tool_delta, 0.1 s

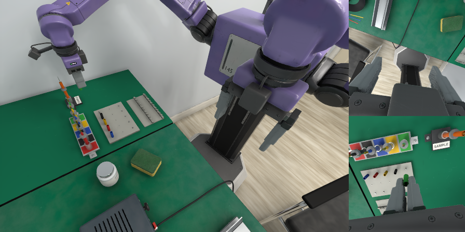R -318 421 521, 0 100 1, -57 0 82, 10. L 156 260 215, 0 100 0, -70 0 71, 94. Base. Camera 600, 6 74 67, 100 -7 0

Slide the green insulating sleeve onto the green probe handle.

R546505486500500500499 L501500500 B500500500
